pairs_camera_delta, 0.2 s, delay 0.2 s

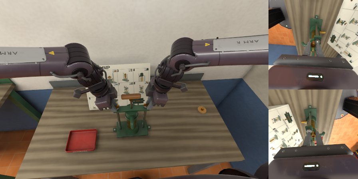R 67 69 584, -26 63 73, 7 77 -63, 17. L -89 78 576, 26 60 75, -7 -77 64, 17. Base. Head -10 50. Camera 782, 0 -64 -77

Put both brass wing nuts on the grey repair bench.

R: position x=+34 y=+77 z=-25 rotation rx=+0.0 ry=+0.0 rz=-0.1 grip=-2 | L: position x=-22 y=+81 z=-29 rotation rx=+0.0 ry=+0.0 rz=-0.1 grip=-3 | base forward=+0 left=+0 turn_left=+0.0
